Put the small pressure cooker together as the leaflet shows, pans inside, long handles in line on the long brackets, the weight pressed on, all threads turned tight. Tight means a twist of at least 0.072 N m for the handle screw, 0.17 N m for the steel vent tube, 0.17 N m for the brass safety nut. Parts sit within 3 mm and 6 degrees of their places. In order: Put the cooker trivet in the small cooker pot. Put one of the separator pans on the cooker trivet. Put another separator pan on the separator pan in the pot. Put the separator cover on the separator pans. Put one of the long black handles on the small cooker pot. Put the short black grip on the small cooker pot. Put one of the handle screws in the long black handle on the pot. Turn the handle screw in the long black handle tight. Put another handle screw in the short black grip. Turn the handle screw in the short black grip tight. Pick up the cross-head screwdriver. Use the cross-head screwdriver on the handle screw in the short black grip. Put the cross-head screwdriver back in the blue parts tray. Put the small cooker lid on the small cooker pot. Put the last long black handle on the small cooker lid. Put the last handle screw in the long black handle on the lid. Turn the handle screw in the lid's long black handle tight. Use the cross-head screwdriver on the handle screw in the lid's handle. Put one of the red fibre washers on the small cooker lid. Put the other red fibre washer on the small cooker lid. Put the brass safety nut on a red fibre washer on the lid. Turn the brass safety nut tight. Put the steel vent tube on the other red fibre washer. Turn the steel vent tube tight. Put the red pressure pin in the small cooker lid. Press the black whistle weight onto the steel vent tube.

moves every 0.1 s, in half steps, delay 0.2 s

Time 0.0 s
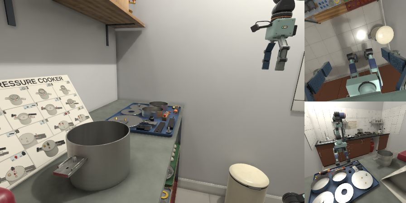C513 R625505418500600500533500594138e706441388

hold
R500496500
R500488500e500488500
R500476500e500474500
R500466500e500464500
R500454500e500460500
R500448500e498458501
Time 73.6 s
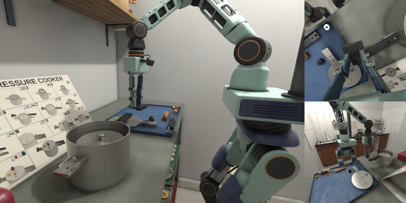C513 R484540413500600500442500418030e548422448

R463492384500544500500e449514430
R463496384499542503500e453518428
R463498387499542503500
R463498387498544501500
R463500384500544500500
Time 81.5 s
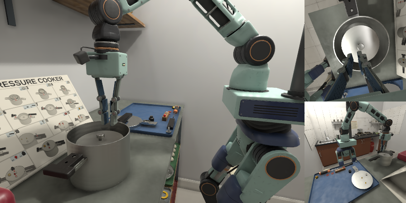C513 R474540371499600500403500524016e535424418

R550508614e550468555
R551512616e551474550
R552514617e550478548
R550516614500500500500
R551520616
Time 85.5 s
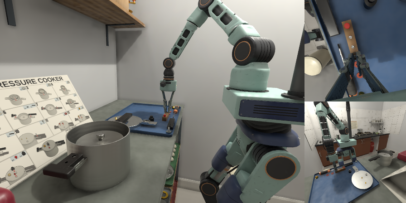C513 R529570492500600500403500524008e573428474

hold
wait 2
R500490500
R499476498
R497454495500498500500e527476486
R491438484500492500500
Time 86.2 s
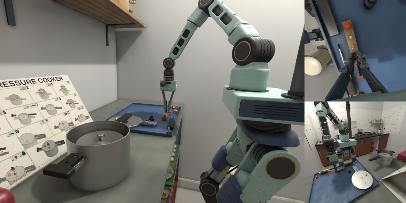C513 R529569492500600500403500524008e574426473

R472444449500476500500
R451460412500460500500
R440470393499452498500
R438472390497450499500
R439474391497452499500
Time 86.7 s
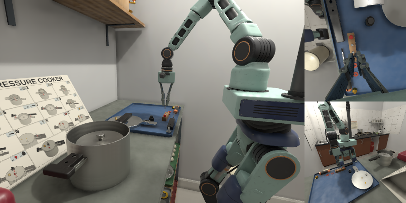C513 R521555478500600501400500502008e574418464

R439472391498450501500
R439472391498450501500
R438472390498450501500
R439474391498452501500
R441474390498450501500
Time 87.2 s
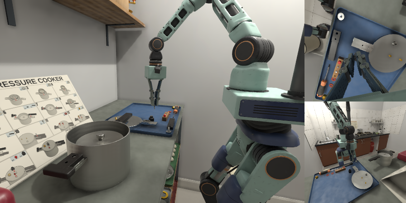C513 R504548448500600500410500456008e564417456

R438472390498450501500
R439474391498452501500
R439478391500452500500
R441484390500450500500e434536478
R441492395498452501500
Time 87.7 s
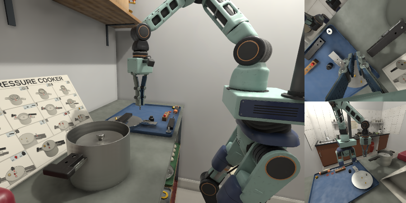C513 R485540416500600500444501417008e549422449

R447498406498456501500
R464508435498470501500
R482516466499486503500
R495514489499494503500
R499508498
